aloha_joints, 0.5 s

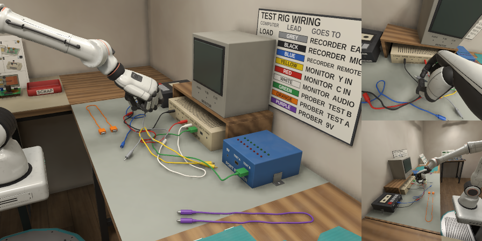R joints 14 -13 126 3 30 5, 569 -59 83, 16 26 -95, 88 -47 2, 0, tips 25 53 154, 27 78 156, 9 64 89, -15 61 79, -31 59 72. Torso joints 355. Base. Camera 223 -1093 519, 39 83 -40, 90 -43 0
[0.236, -0.228, 2.204, 0.058, 0.525, 0.079, 0.00, 0.025, 0.053, 0.154, 0.027, 0.078, 0.156, 0.009, 0.064, 0.089, -0.015, 0.061, 0.079, -0.031, 0.059, 0.072, 0.355, 0.000, 0.000, 0.000]

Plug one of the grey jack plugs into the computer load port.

[0.033, -0.201, 2.195, -0.631, 0.581, 1.024, 0.00, 0.029, 0.077, 0.140, 0.031, 0.056, 0.142, 0.009, 0.064, 0.089, -0.015, 0.062, 0.079, -0.030, 0.059, 0.072, 0.355, 0.000, 0.000, 0.000]
